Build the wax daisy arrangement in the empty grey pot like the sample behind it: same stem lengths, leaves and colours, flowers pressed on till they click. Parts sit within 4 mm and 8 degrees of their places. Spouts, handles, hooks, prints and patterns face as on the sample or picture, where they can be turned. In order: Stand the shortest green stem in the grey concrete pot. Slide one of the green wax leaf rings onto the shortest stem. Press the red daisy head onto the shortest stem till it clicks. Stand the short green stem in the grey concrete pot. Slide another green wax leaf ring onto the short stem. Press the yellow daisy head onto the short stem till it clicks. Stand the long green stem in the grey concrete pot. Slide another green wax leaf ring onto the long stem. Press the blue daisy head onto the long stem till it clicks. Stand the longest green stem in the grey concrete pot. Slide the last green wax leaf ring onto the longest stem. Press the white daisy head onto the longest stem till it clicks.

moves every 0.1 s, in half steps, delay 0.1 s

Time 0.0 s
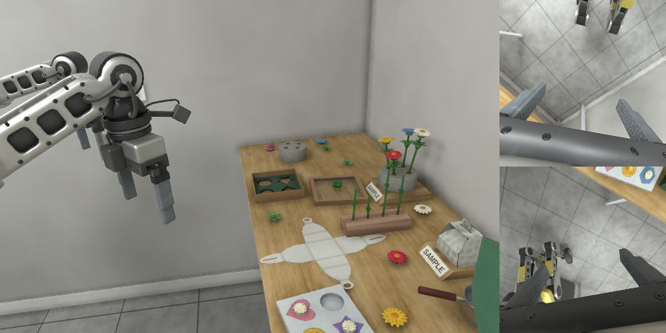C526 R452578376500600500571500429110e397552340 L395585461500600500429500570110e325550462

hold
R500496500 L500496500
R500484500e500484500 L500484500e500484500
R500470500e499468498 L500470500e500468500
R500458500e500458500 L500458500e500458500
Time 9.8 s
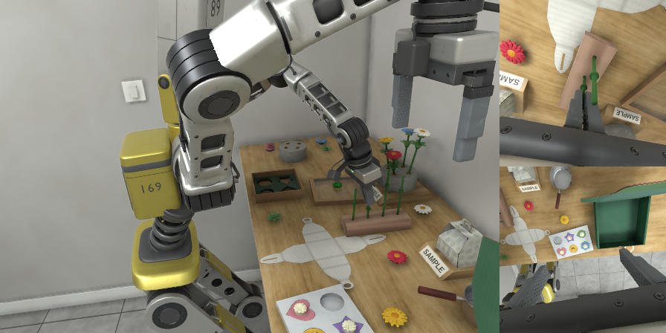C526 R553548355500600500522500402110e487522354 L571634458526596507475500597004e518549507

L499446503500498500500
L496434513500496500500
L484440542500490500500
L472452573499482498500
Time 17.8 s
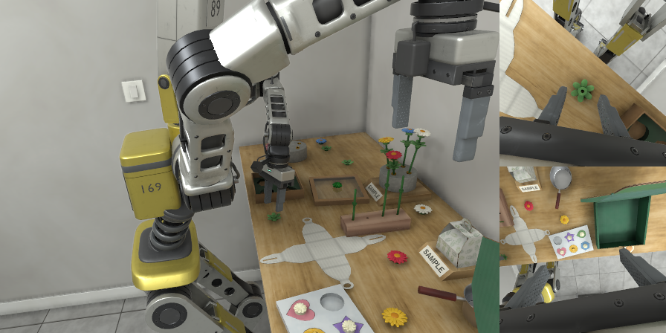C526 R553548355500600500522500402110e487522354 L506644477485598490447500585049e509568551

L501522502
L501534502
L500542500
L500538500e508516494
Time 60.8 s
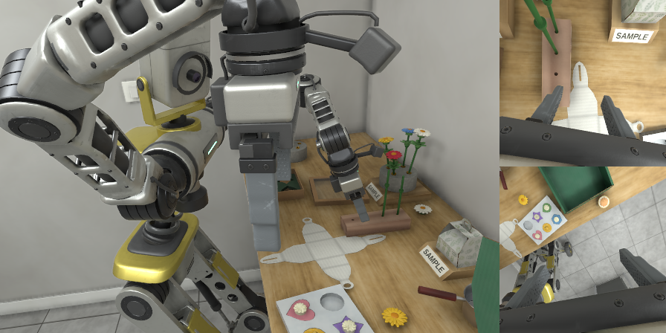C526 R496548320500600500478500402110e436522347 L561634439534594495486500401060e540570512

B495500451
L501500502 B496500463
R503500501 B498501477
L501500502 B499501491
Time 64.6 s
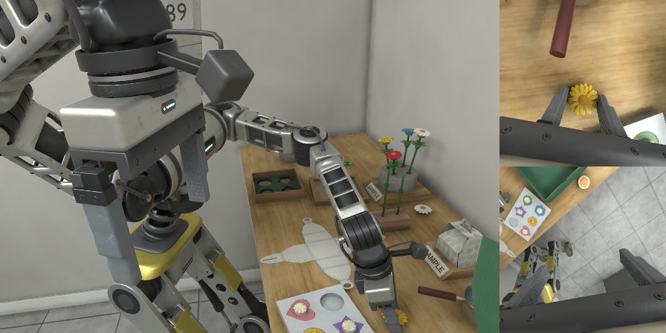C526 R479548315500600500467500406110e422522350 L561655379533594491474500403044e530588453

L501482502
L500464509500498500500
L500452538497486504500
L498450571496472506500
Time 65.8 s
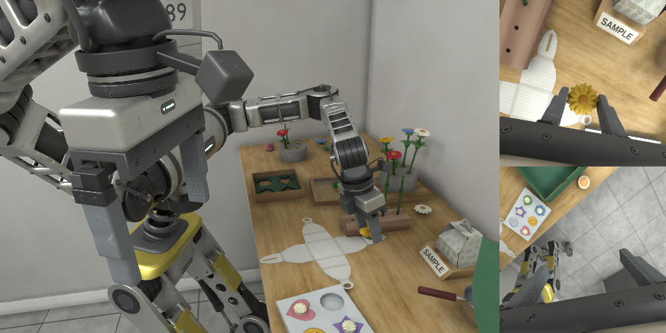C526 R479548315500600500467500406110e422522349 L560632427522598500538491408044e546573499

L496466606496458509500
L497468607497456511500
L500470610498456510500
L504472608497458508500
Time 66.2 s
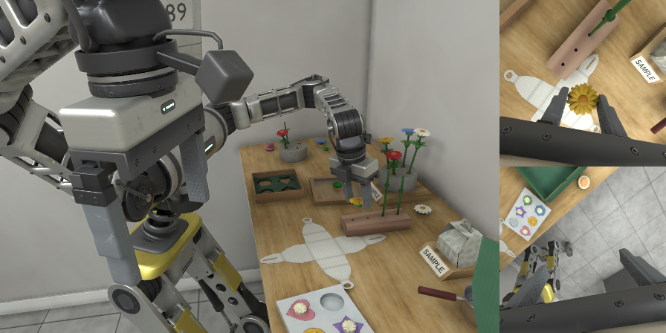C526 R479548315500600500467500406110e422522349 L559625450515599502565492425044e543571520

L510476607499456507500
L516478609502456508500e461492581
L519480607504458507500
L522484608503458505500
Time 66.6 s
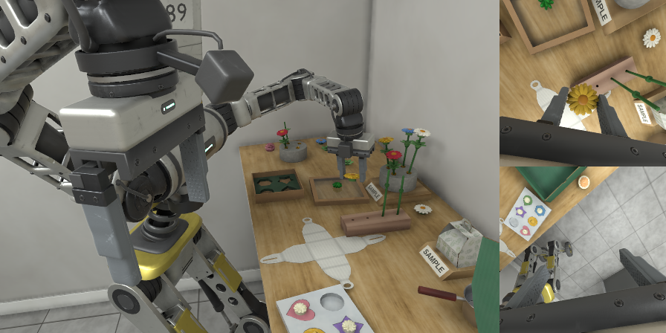C526 R479549315500600500467500406110e422522350 L562620473509599506586496450044e534570538

L524486607503458505500
L525484606505458504500
L525484606505456504500
L525486606505456504500
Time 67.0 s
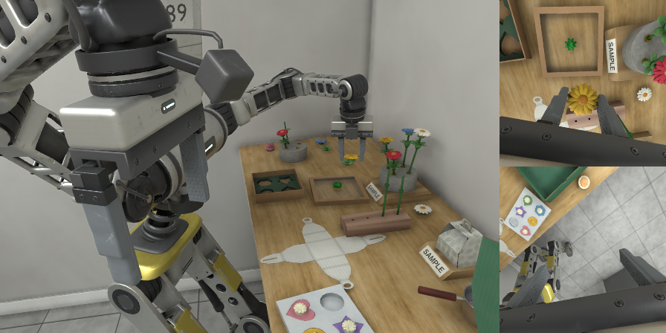C526 R479548315500600500467500406110e423522350 L567617497502600509598500480044e525572550

L523486605505458504500
L523484605505458504500
L524484603505458504500
L523486596503462505500e484494513
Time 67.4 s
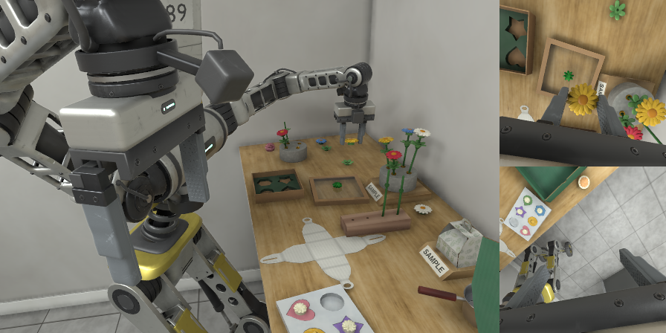C526 R479548315500600500467500406110e422522350 L572613520495599512599504512044e519574556

L518490574502470504500
L512492550503480501500
L506498524503490501500
L501500506
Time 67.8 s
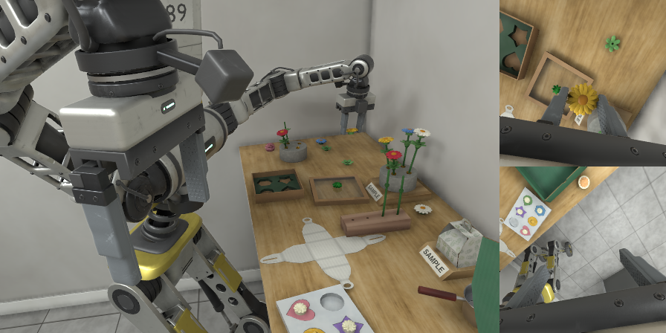C526 R479548315500600500467500406110e422522350 L575612531491599511596505528044e517573557

hold
hold
B501500504
B502500514
B504500529
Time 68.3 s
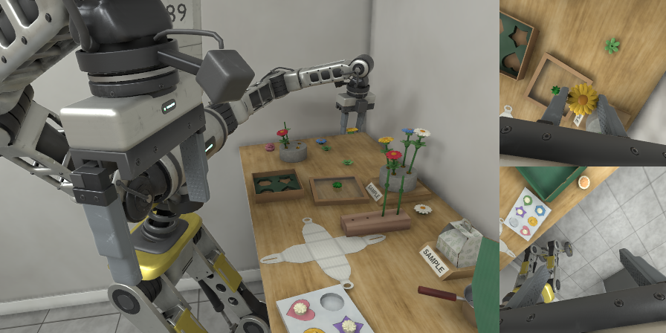C526 R480548315500600500468500405110e425522349 L574612532491599512595505529044e516573558

R503500501 L499500503 B506500544
B508500556
R503500501 B509501564
B510501569
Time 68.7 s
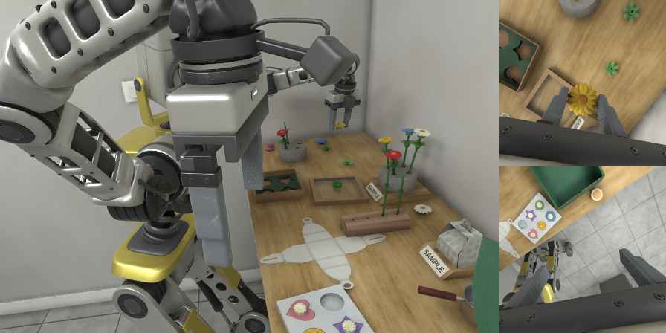C526 R502549322500600500481500402110e444522347 L564612550489599510590505542044e501573568

R501500502 L499500503 B510501571
R501500502 B510500570
B509500565
B508501556
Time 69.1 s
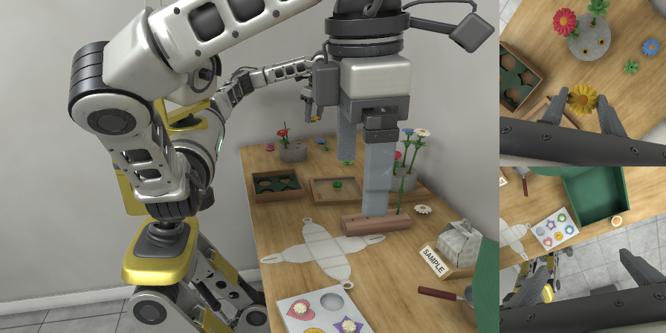C526 R533548337500600500502500400110e470522349 L544612573488599508579505561044e479573577

B506501545
L502500499 B504500531
R498500496 L501500497 B502500516
R497500495 L503500496
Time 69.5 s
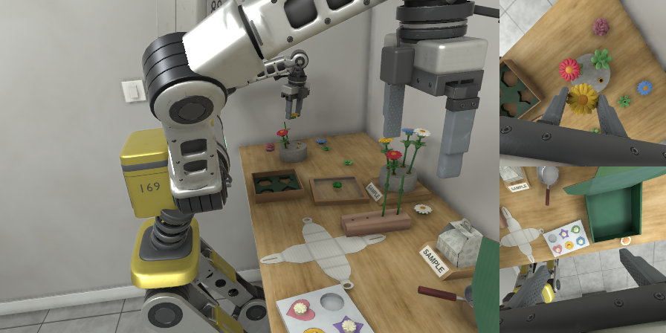C526 R548548348500600500515500401110e482522352 L531612584487599506571505570044e468573580

hold
hold
hold
L501500502
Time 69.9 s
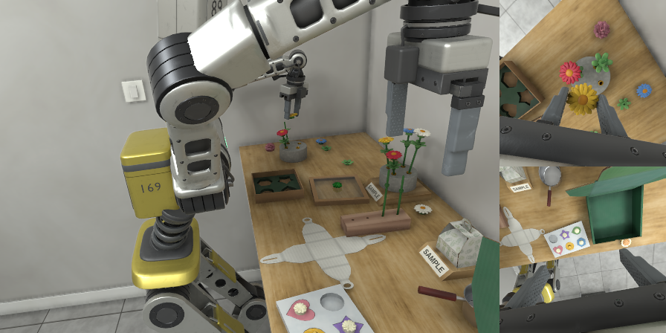C526 R548548348500600500515500401110e482522352 L531612584487599506571505570044e468573580

L498496510
L496494522
L494494541
L494498555
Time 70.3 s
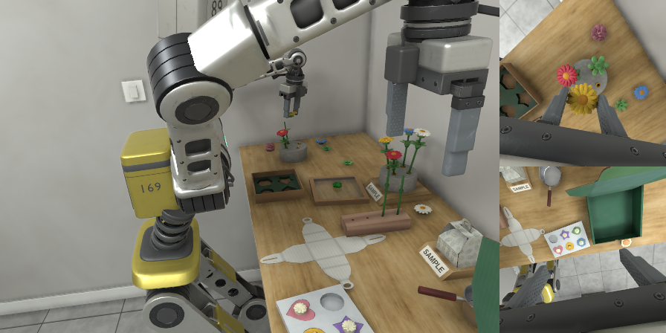C526 R548548348500600500515500401110e482522352 L531611589487599506571505570044e468573580

L495500547
L496500531
L497498515
hold
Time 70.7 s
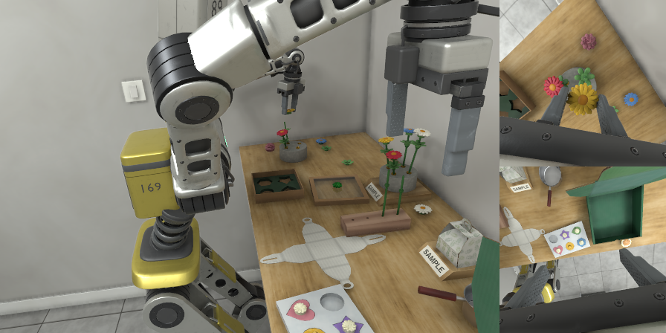C526 R548548348500600500515500401110e482522352 L530611596487599506571506570044e468573580

L501500502
hold
L500502500
L494508505501500502500
L486516512503500501500
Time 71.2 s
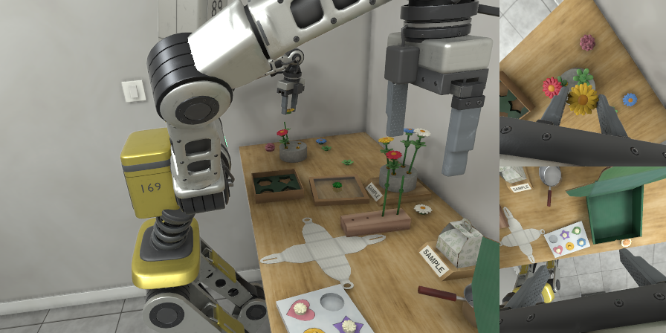C526 R548548348500600500515500401110e482522352 L530611597487599506571505570044e468573580

L479526520503500501500
L477530521503500501500
L485528514
L494522505
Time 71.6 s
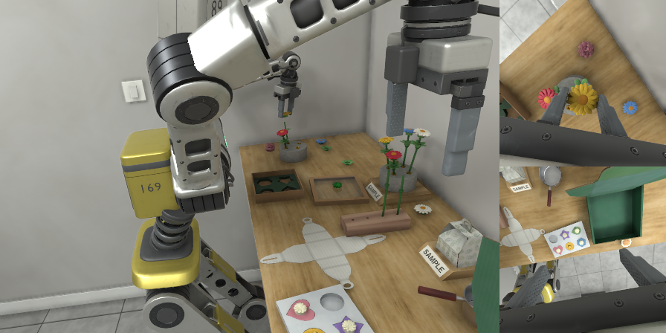C526 R548548348500600500515500401110e482522352 L525617601486599508571505570044e464576581

L500516500
L501514497
L501514497
L501512497
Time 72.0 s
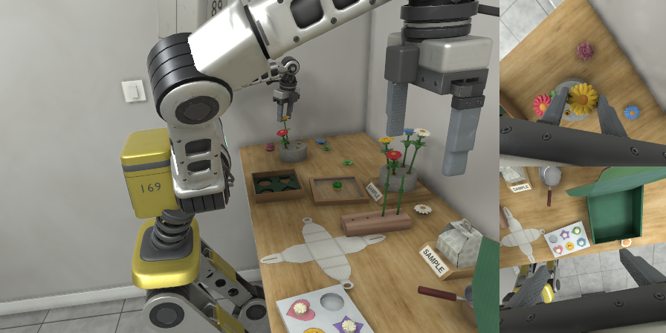C526 R548548348500600500515500401110e482522352 L525620601486599508571505570045e463576581

L501512497
L502510499
L500506500
hold
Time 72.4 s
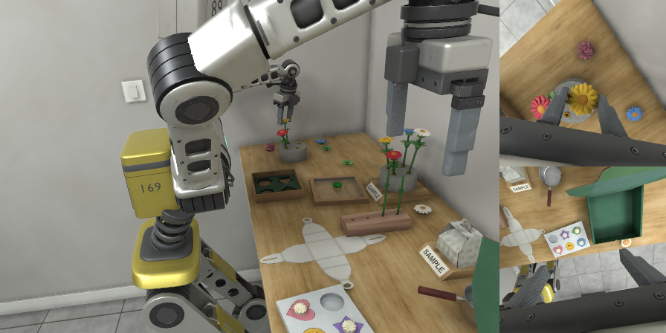C526 R548548348500600500515500401110e482522352 L525622600486599508571504570045e463577581

hold
hold
L500502500501500502511
hold
hold
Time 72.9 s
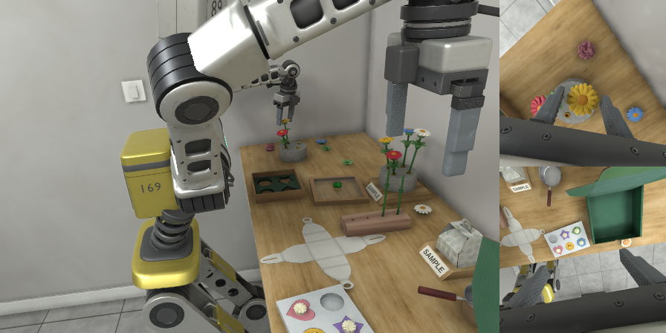C526 R548548348500600500515500401110e482522352 L525623600485599508571505570056e463577581

hold
L499494503
L497486504
L495478507
L495476507
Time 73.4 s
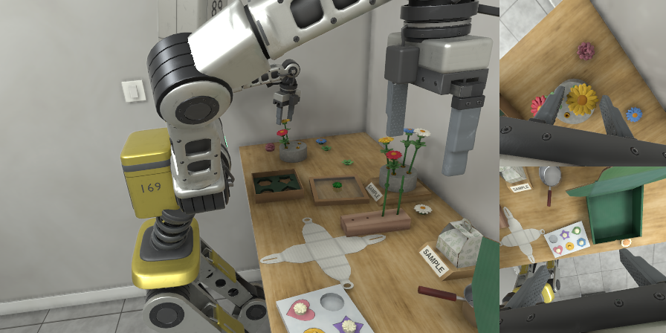C526 R548548348500600500515500401110e482522352 L525621601485599509571505570056e463576581

L496482505
L499492503
hold
L500500500
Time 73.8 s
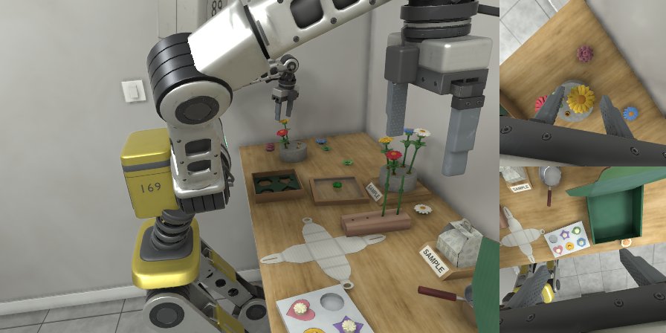C526 R548548348500600500515500401110e482522352 L524618602485599509571505570056e463576581

L500500500500500500460
L500500500500500500460
L500500500500500500460
L500500500500500500481
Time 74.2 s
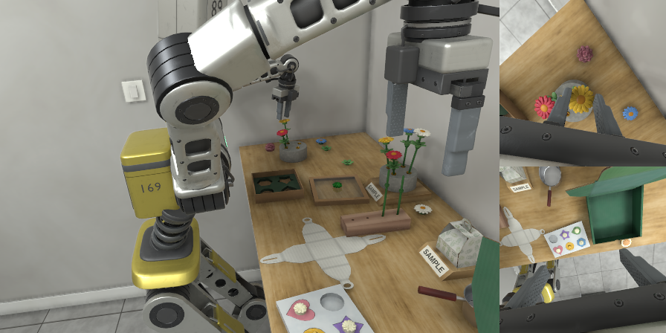C526 R548548348500600500515500401110e482522352 L524618602485599509571505570016e463576581

hold
hold
hold
hold
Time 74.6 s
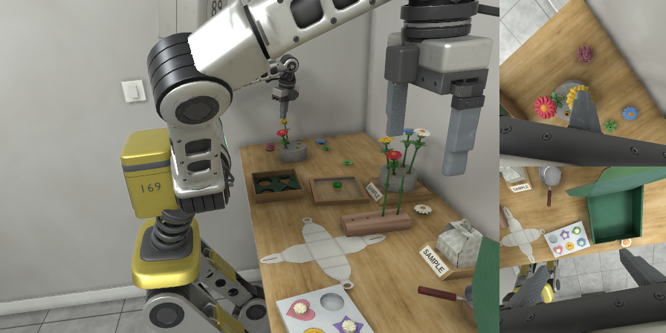C526 R548548348500600500515500401110e482522352 L524618602485599509571505570000e463576581

hold
L499508498
L499514498
L500518500
L500524500
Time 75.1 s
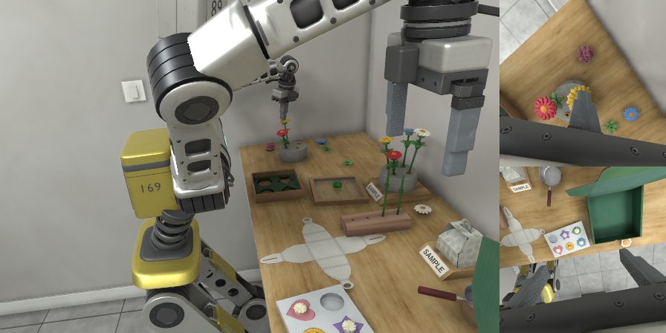C526 R548548348500600500515500401110e482522352 L524619602486599509571504570000e463576581

L500532500
L498538501
hold
hold
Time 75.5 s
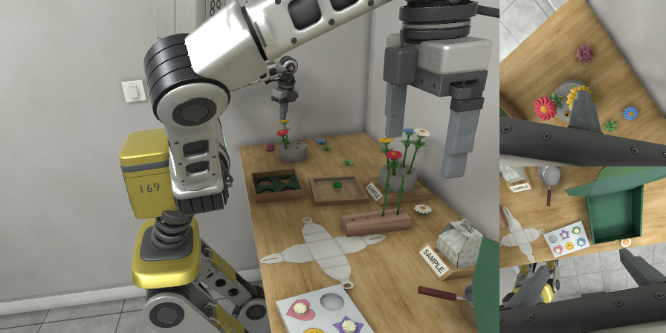C526 R547549347500600500515500401110e482522352 L524619601486599509571503570000e463576581

L501538502
hold
hold
L499522503
L500502500499502503500
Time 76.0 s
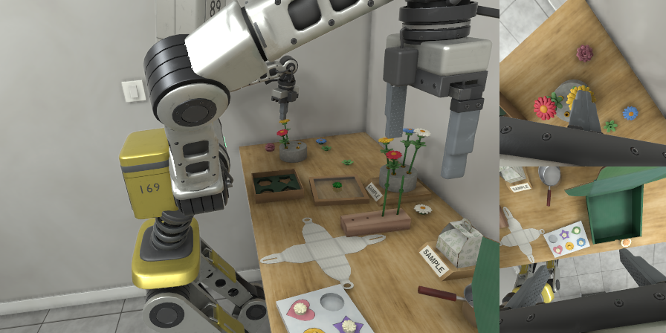C526 R547549347500600500515500401110e482523352 L524619601486599509571504570000e463576581

L507476483498512501500
L517452460496524500528
L531448433493538499500
L542464415491548500500e530478493
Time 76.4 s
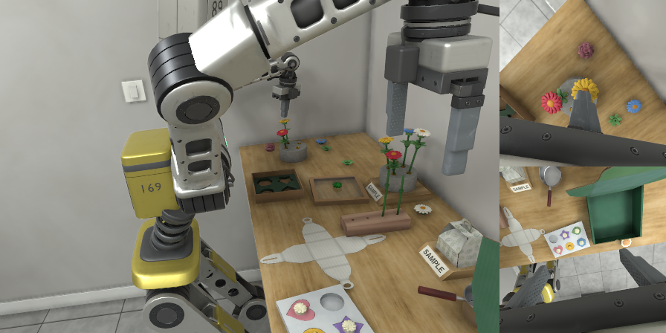C526 R548548348500600500515500401110e482522352 L527612596486599508579506560025e466575580

L545476407491554500500e532480492
L545480405493554499500e537480490
L545486405493554499500
L545488405493554499500
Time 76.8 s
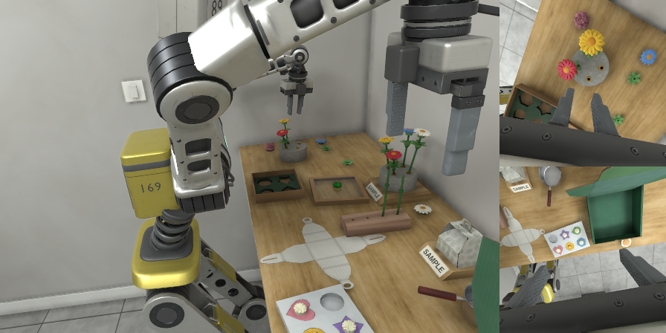C526 R548548348500600500515500401110e482523352 L536607575490599508597508524028e474570578

L545494405495554498500
L547498404496554497500
L547500404496554497500
L547500404497554499500
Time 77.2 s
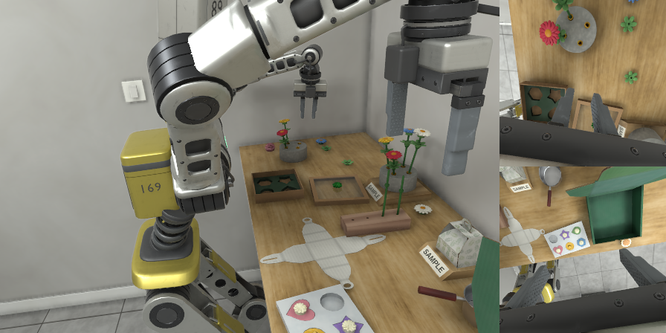C526 R548548348500600500515500401110e482522352 L547605554494600508598507483028e486568573

L545500405497554499500
L546502406496554497500e557482462
L546500406498552496500e557484457
L547500404498552496500
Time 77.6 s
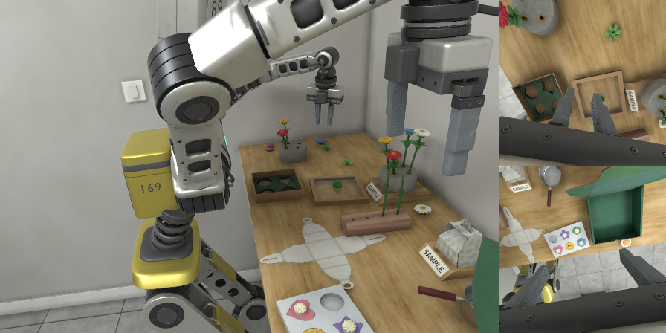C526 R548548348500600500515500401110e482522352 L557606534498600508583506445028e499564565

L546502402496554497500
L547500404496554497500
L547500404496554497500
L546500402496554497500
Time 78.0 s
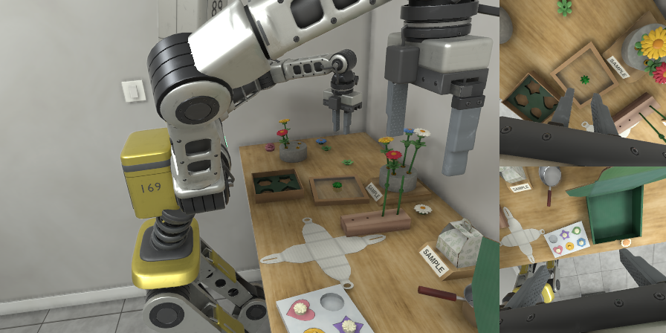C526 R548548348500600500515500401110e482522352 L567605512503600506554503416028e512564552

L544500403498554496500
L545500405498554496500
L547502404496554497500
L546502402496554497500
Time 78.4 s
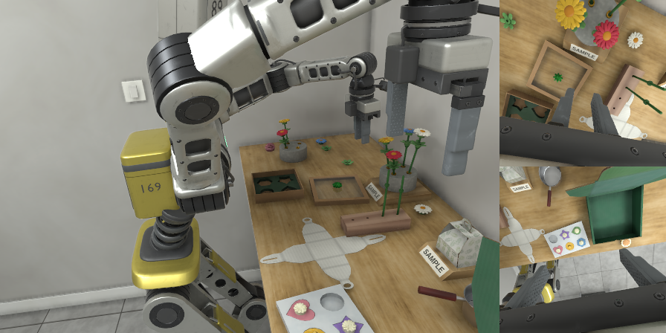C526 R548548348500600500515500401110e482522352 L577605491506600502516501401028e522564535

L544500403498554496500
L544502403498554496500
L543516408498554496500
L539530419500552496500
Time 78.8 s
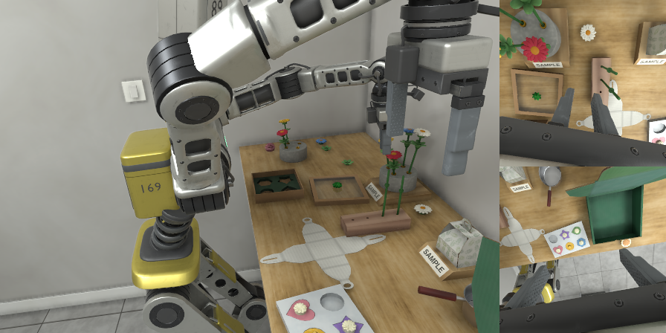C526 R548548348500600500515500401110e482522352 L587606470507600498476500403028e528565513

L528534445500542496500
L516530469500528496500
L508518489
L503506496499504498500
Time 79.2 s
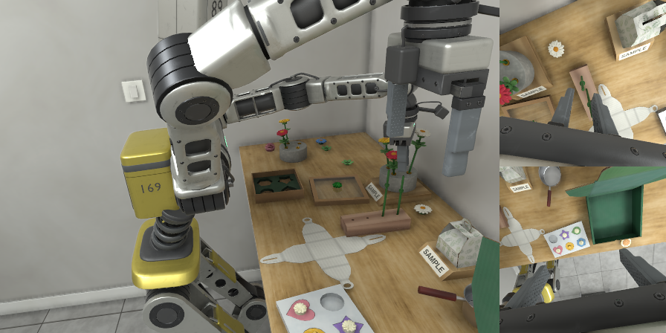C526 R548548348500600500515500401110e482522352 L592613459509600496450501413028e529569503

hold
hold
L501512502
L501524502
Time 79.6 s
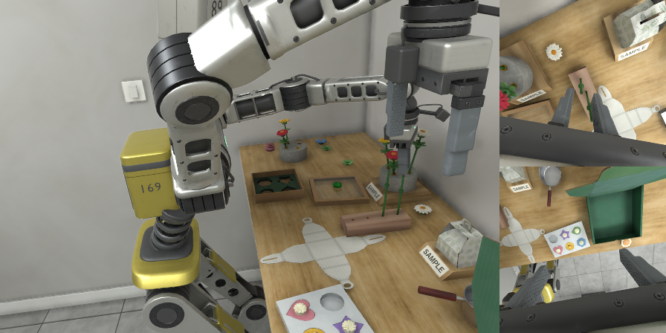C526 R548548348500600500515500401110e482522352 L592613459509599495450501414028e529569503

L501538502
L501544502
L500540500
L500530500499500498500
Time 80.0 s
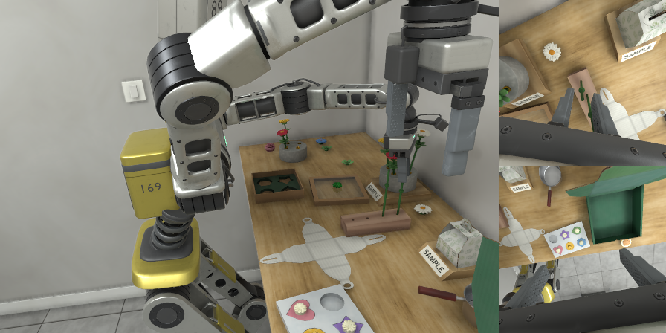C526 R548548348500600500515500401110e482522352 L592622459509599495450501414028e529573505

L501516502
hold
hold
L499498498500500500472
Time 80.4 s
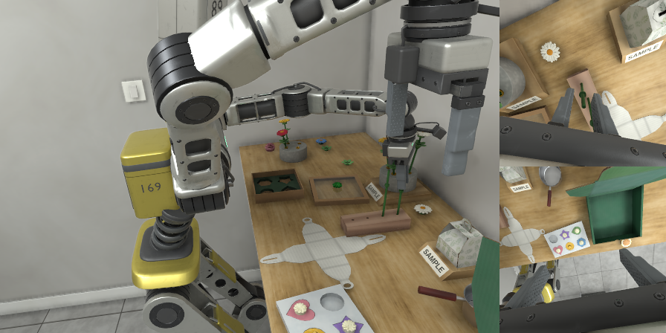C526 R548548348500600500515500401110e482522352 L592624460510599495450501414028e530575506

hold
hold
L500500500
L500498500
L502482499
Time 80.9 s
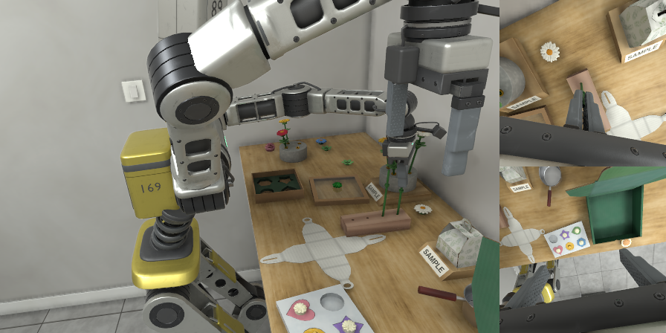C526 R548548348500600500515500401110e482522352 L592624459510599495450501414004e530574506

L502464499
L499444503500498500500
L497434513500496500500
L487442545499490503500
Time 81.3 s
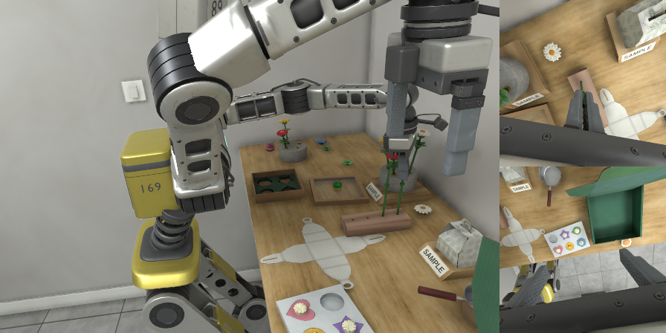C526 R548548348500600500515500401110e482522352 L592615460510599495450500413004e529569505

L476456575499484503500
L469462592497480504500
L464466597498478505500
L464474600501478506500
